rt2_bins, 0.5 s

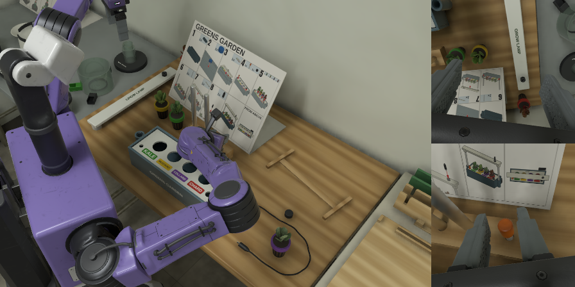R 528 129 106, 64 47 -60, 59 -81 0, 34. L 352 470 359, 0 0 -100, 0 100 0, 94. Base. Camera 67 -749 1133, 31 61 -73, 89 -46 0

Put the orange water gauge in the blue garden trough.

0 131 130 120 128 128 128 170 128 128 128 128 128 128 0 128 128 128
